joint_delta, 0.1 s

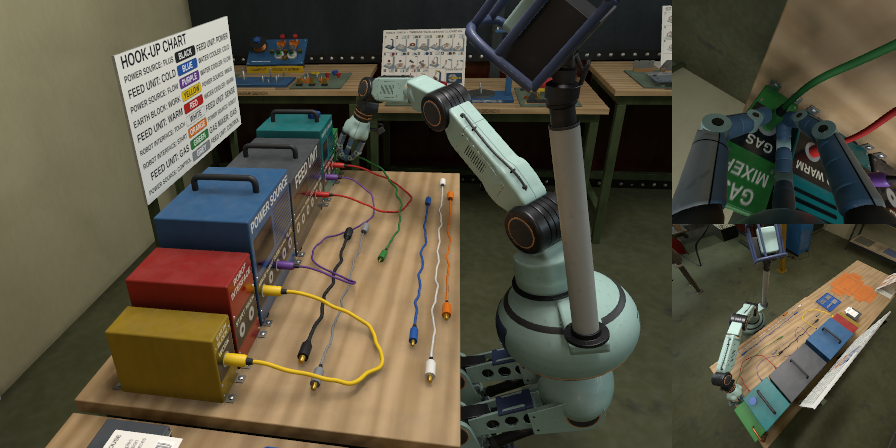R joints 50 39 52 27 61 -148, 524 -494 77, 41 -10 -91, 0 99 -11, 6, tips 0 -24 145, 6 2 147, -3 1 146. Torso joints 82. Base. Camera 199 1225 719, 19 -87 -46, -98 -19 -5

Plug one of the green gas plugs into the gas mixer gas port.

R496507489502501501525t500525487i464481466m534482466 B500500500
